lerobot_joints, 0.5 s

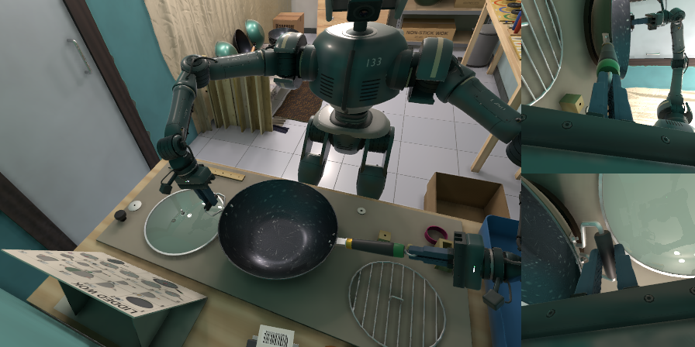R joints 102 52 -117 76 -59 69 -166, 530 -312 107, 0 33 -94, 0 -94 -33, 17. L joints 69 51 -83 57 -21 82 -32, 533 249 139, -2 -96 -28, -34 -25 91, 4. Torso joints 351. Base. Camera 954 110 748, -63 -35 -69, -39 91 -10
{"right_j1.pos": 101.8, "right_j2.pos": 52.4, "right_j3.pos": -117.3, "right_j4.pos": 75.9, "right_j5.pos": -58.8, "right_j6.pos": 68.5, "right_j7.pos": -166.1, "right_grip.pos": 16, "left_j1.pos": 69.1, "left_j2.pos": 51.2, "left_j3.pos": -82.7, "left_j4.pos": 57.1, "left_j5.pos": -20.6, "left_j6.pos": 81.6, "left_j7.pos": -32.4, "left_grip.pos": 3, "t1.pos": 351.1, "forward.pos": 0.0, "left.pos": 0.0, "turn_left.pos": 0.0}

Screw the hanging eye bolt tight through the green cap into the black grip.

{"right_j1.pos": 101.2, "right_j2.pos": 52.0, "right_j3.pos": -117.4, "right_j4.pos": 75.7, "right_j5.pos": -58.6, "right_j6.pos": 68.1, "right_j7.pos": -166.3, "right_grip.pos": 11, "left_j1.pos": 63.6, "left_j2.pos": 50.5, "left_j3.pos": -72.0, "left_j4.pos": 57.5, "left_j5.pos": -28.0, "left_j6.pos": 82.3, "left_j7.pos": -86.9, "left_grip.pos": 0, "t1.pos": 352.3, "forward.pos": 0.0, "left.pos": -0.2, "turn_left.pos": 0.0}
